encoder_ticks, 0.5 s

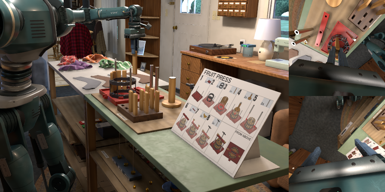R joints -23 135 52 99 -46 99 -138, 381 -249 520, 0 0 -100, 0 100 0, 110. L joints 100 94 -94 106 -90 95 -18, 345 501 280, 1 1 -100, -49 -87 -1, 11. Torso joints 487. Base. Camera 797 -1127 519, -23 93 -28, 97 24 1
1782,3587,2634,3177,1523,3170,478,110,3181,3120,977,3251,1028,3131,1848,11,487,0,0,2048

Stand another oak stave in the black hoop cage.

1783,3588,2632,3176,1524,3170,476,110,3241,3215,939,3188,994,3155,1780,0,486,0,0,2048
